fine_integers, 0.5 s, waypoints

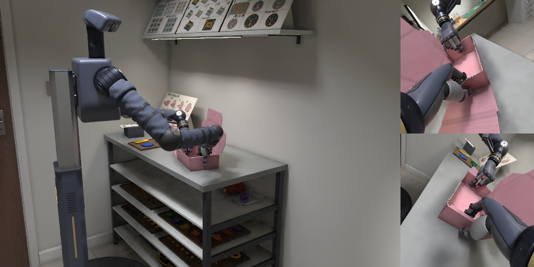R 512 -134 889, 2 13 -99, 7 99 13, 18, tips 15 27 124, 23 60 124, 6 60 123, -10 44 57, -22 42 51. L 512 87 884, -6 -17 -98, -11 98 -16, 0, tips 13 -41 124, 24 -52 125, 3 -53 126, -10 -43 56, -22 -42 50. Base. Camera -213 -1735 1457, 40 89 -23, 91 -41 0
51220,-13427,88927,1056,31153,2061,1788,1549,2689,12436,2335,5965,12437,559,5989,12323,-993,4427,5684,-2200,4164,5095,51237,8675,88403,1629,-30532,2492,0,1261,-4096,12390,2449,-5239,12536,287,-5326,12553,-987,-4338,5553,-2173,-4159,5029,0,0,0

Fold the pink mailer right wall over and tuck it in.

51140,-13126,88672,947,30386,-1608,2395,1537,2319,12348,2293,6223,12350,562,6317,12329,-1001,4452,5743,-2153,4186,5118,51201,8331,88023,1572,-30533,2503,45,1145,-6978,10902,1893,-3347,11630,480,-3859,11672,-1014,-4279,5533,-2124,-4098,5078,0,0,2
